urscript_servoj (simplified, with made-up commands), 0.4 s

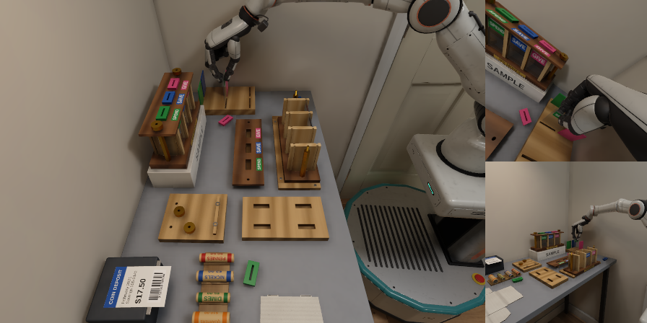R joints 19 43 52 5 56 -47, 854 -186 140, 5 1 -100, 100 8 5, 0, tips 22 56 176, 33 76 178, 10 75 178, -14 60 80, -30 56 75. Torso joints 377. Base. Camera 691 652 620, 9 -67 -73, -99 -10 -3
servoj([0.3258, 0.7575, 0.9132, 0.0866, 0.9837, -0.8137])
rq_move(255)
set_thumb([0.022, 0.056, 0.176])
set_index([0.033, 0.076, 0.178])
set_middle([0.010, 0.075, 0.178])
set_ring([-0.014, 0.060, 0.080])
set_little([-0.030, 0.056, 0.075])
set_torso([0.377])
set_base([0.000, 0.000, 0.0000])

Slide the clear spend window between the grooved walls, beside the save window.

servoj([0.2964, 0.6186, 1.0544, 0.0592, 0.9651, -0.7714])
set_thumb([0.025, 0.080, 0.167])
set_index([0.031, 0.065, 0.173])
set_middle([0.008, 0.064, 0.172])
set_ring([-0.014, 0.061, 0.079])
set_little([-0.029, 0.055, 0.076])
